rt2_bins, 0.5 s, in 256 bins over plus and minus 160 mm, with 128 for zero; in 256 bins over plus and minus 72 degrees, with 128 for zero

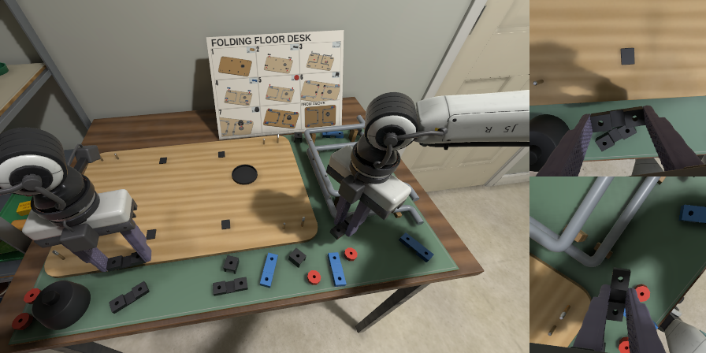R 401 -220 79, 0 -1 -100, -89 -46 1, 21. L 390 223 77, 0 -1 -100, 10 -99 1, 67. Base. Camera 148 -11 539, 66 -10 -74, -14 -99 0

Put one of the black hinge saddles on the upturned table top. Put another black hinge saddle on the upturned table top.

0 155 181 133 129 128 89 233 161 205 133 128 128 121 138 128 128 128
